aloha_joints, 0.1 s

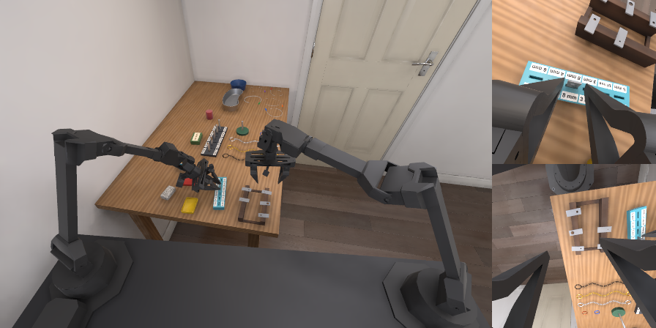R joints 56 37 51 0 93 54, 351 -32 189, -1 -1 -100, -4 100 -1, 66. L joints 25 29 108 63 39 71, 433 168 40, 5 -64 -76, -100 -8 0, 27. Camera -126 6 730, 71 5 -70, 8 -100 0
[0.441, 0.500, 1.887, 1.092, 0.686, 1.233, 0.41, 0.985, 0.649, 0.890, 0.000, 1.615, 0.946, 1.00]

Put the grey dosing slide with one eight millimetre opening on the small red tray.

[0.442, 0.500, 1.887, 1.090, 0.685, 1.234, 0.36, 0.985, 0.649, 0.890, 0.000, 1.615, 0.946, 1.00]
